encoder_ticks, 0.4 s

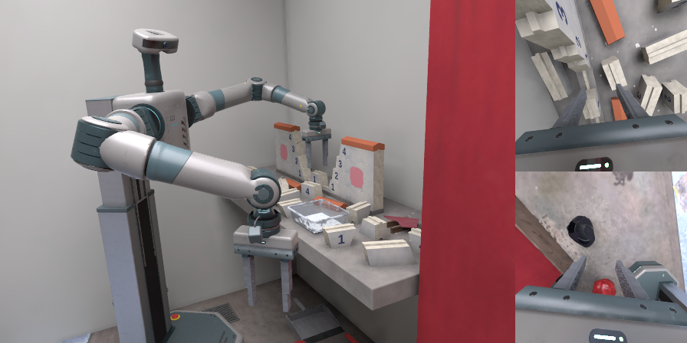R joints 108 73 -127 88 -84 71 113, 541 -608 100, 0 -1 -100, -98 18 0, 67. L joints 108 60 -122 94 -82 73 152, 604 457 145, 1 1 -100, -86 -51 -1, 68. Torso joints 725. Base. Camera 687 -1363 592, -19 95 -25, 98 18 -6
3274,2879,608,3048,1090,2854,3330,67,3277,2725,658,3120,1111,2877,3775,68,725,0,0,2048

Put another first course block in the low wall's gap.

3276,2880,609,3049,1090,2855,3330,67,3263,2605,684,3218,1108,2861,3796,68,724,0,0,2048
